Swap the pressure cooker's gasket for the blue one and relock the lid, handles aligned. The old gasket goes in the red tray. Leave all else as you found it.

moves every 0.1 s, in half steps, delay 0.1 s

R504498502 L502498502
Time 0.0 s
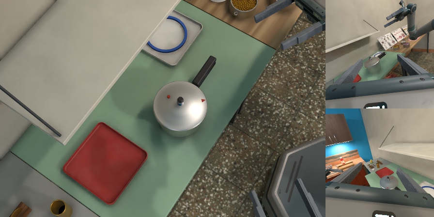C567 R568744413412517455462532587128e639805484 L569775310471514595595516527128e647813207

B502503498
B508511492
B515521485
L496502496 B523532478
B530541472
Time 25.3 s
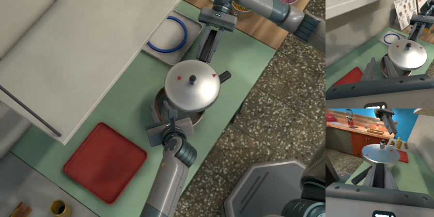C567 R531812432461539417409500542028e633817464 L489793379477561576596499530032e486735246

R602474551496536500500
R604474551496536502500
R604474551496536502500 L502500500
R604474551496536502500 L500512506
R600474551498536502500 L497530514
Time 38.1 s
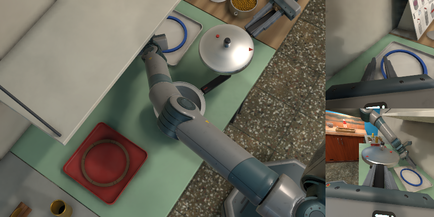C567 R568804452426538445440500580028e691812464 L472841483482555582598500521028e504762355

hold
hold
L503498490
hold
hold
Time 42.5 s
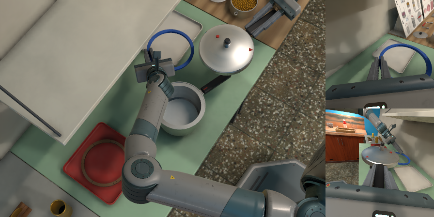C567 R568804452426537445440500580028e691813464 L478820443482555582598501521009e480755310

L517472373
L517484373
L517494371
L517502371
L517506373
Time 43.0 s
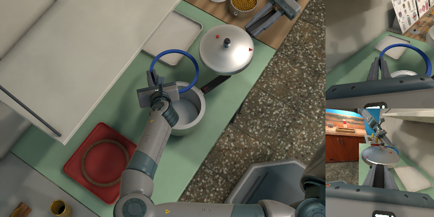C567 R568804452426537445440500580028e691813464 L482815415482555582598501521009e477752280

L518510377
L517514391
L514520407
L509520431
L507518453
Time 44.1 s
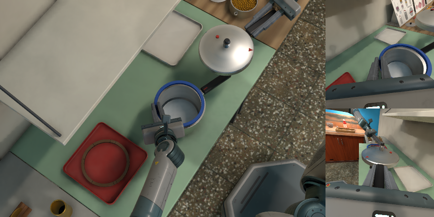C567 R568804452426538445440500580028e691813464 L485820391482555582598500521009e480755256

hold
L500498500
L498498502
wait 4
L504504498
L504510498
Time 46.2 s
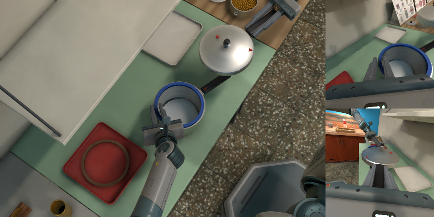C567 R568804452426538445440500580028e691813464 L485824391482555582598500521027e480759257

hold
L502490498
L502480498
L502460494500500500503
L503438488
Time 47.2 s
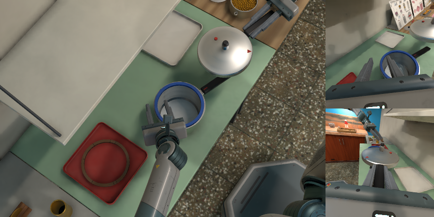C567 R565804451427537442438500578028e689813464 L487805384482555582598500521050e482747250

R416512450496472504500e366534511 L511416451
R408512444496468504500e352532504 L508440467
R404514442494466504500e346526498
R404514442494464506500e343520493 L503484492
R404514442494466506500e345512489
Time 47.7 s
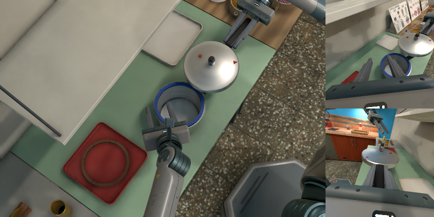C567 R546808440444535425420501560028e657819465 L488791377483555582598499521055e488738239

R404514442494466506500e344504483
R404514442494466504500e346494476
R406514442494466504500e344486473
R406514444496466504500e343476467
R408516446496466504500e345468460
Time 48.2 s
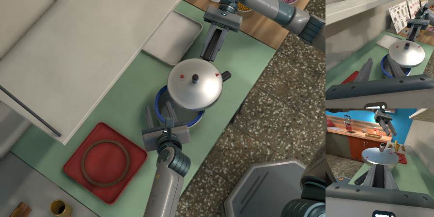C567 R526812428465532412407500537028e626818461 L488791377482555582598499521055e488738238

R410516448496468504500 L504498500
R423520455496472502500
R444526466496480502500
R466530478496488502500
R485528489
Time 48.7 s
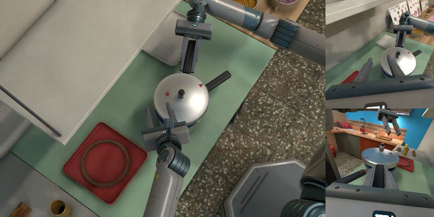C567 R511818420483531406402500518028e601811453 L488791376483555582598499521055e488738239

R498518496
hold
hold
hold
hold
R504496500496500498500
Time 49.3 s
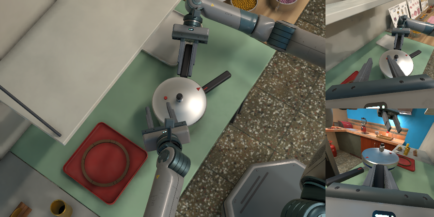C567 R510821419483530406402499517028e600811452 L488791376483555582598499521055e488738238

hold
L504498502
hold
hold
L504496502
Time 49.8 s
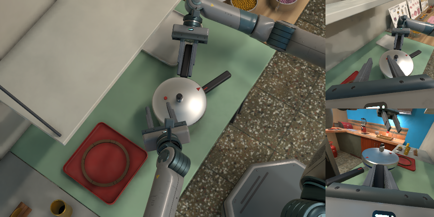C567 R510821419484530406402500517028e600811452 L488791377483555582598499521055e488738239

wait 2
R504498502
R504504502494498502500
R504510502
R502516502
R502518502
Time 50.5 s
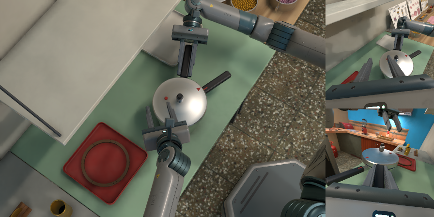C567 R510822419484529406401500516028e600811451 L488791377483555582598499521055e488738239

R504518500
R504514500
R504510500
hold
hold
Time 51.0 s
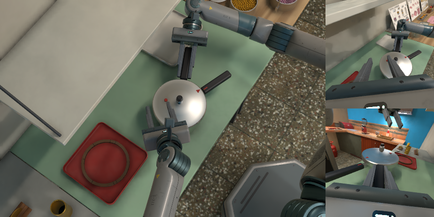C567 R510826420484529405401500517028e600812450 L488791377483555582598499521055e488738239

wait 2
R504496498500500500500
R504496498500502500500
R510498497500508500500
R516498495500516500500
R526500492500526500500
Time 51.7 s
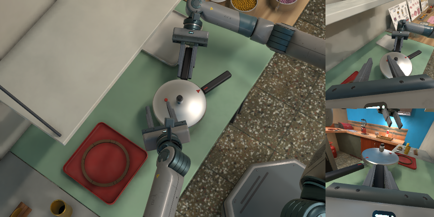C567 R510827420482528406402500518028e600813450 L488791377483555582598499521055e488738239

R533500490500536500500
R539500487500542500500
R541500485500542500500
R535502486500536500500
R529500488500526500500
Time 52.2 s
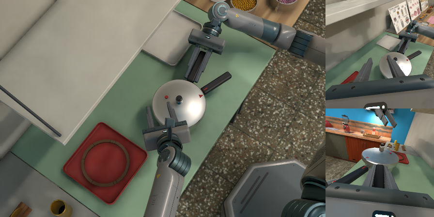C567 R517827417455528415412500547028e627829452 L489791377483555582598499521055e488738239

R520500493500514500500
hold
hold
hold
hold
R504502498502498500515
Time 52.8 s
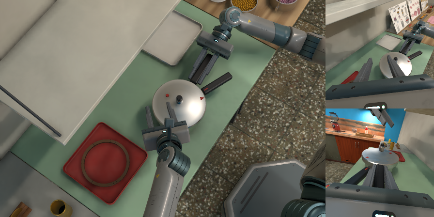C567 R519827416449528419415500553028e633831452 L488791377483555582598499521055e488738239

R504502498502498500512
hold
R502500500
R502492500500500500503
R504480500
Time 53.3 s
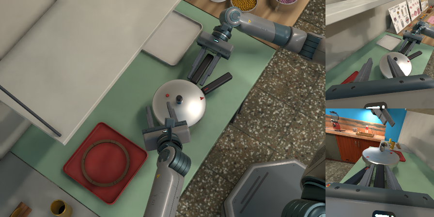C567 R519827416450529418415500552041e633831452 L488791377483555582598499521055e488738239

R504468500502502498512
R506462500504504496500
R508466497509508491520e501484516
R512478497515510489500
R516490497521514485519
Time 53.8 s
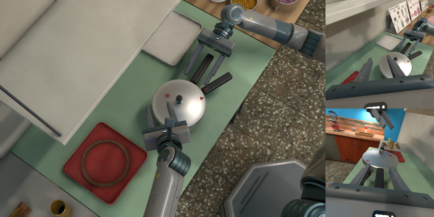C567 R520822416449533421416501555075e634828455 L488791377483555582598499521055e488738239

R518496497523516482500
R520498497523516482520
R520498497523516482500
R518504497523514482513
R516512497521514485500
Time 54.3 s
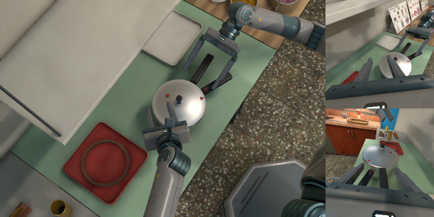C567 R523821415446551434423501564126e637822461 L488791377483555582598499521055e488738239

R512528497515510489500
R510548497
R506558500
R504556500
R502540500
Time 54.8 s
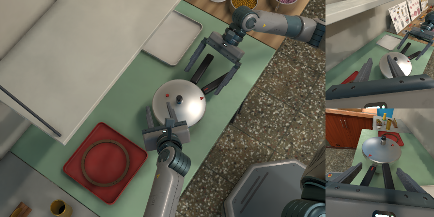C567 R525829415446560441427500568127e639824460 L488791377483555582598499521055e488738239

hold
R502508500
hold
hold
hold
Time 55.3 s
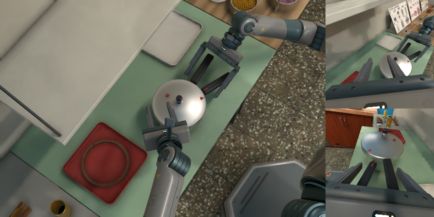C567 R525833415446560441426500568127e640825460 L488791377483555582598499521055e488738239

R500498502500498500481
R498498504500494500465
R496498504500492500500
R494498506500490500484
R492498507502490500500
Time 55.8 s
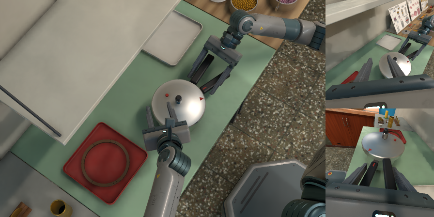C567 R524833415448560439424500565077e638824460 L488791377483555582598499521055e488738239

R492498507502490500482
R492498507500492500500
R492498507500492502479
R494498506500492502500
R494498504500490502460
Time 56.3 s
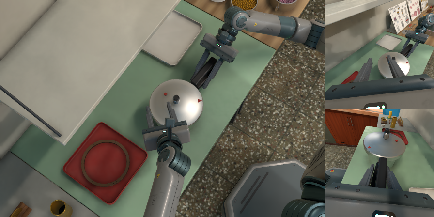C567 R523833417452560436420500560040e635822460 L488791377483555582598499521055e488738239

R494498504500490500500
R496498502500490500500
hold
R498498500500496500500
hold
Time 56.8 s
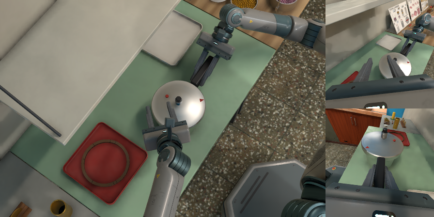C567 R521833418455560434417500556028e632821460 L488791377483555582598499521055e488738239

hold
hold
R502498498500500500532
hold
hold
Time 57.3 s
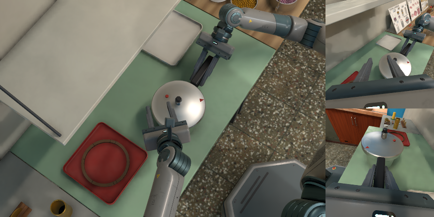C567 R521833418456560434417500555059e631821460 L488791377483555582598499521055e488738239

hold
R504496500500500500507
R504482504
R506464506500500500510
R509438511
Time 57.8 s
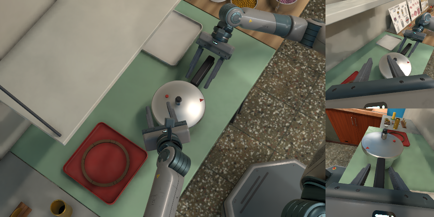C567 R521831418456560434417500555077e631820461 L488791377483555582598499521055e488738239

R513418515500500500503
R518402523
R522396527
R522406529
R518424523
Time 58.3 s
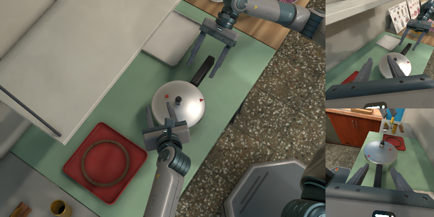C567 R524813422456560434417500556080e630811467 L488791377483555582598499521055e488738239

R513452513
hold
hold
hold
R502498500
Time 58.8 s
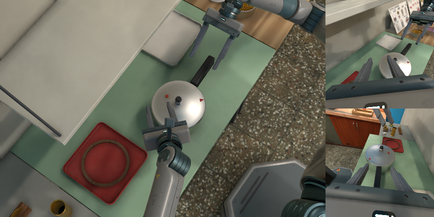C567 R526807424456560434417500556080e630808469 L488791377483555582598499521055e488738239

hold
hold
hold
hold
hold
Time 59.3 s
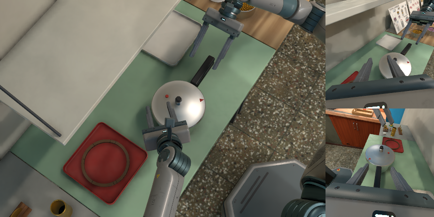C567 R526807424456560434417500555080e630808469 L488791377483555582598499521055e488738239

hold
hold
hold
hold
hold
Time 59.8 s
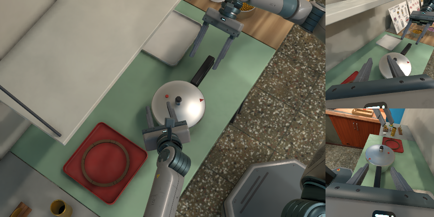C567 R526807424456560434417500555080e630808469 L488791377483555582598499521055e488738239

done
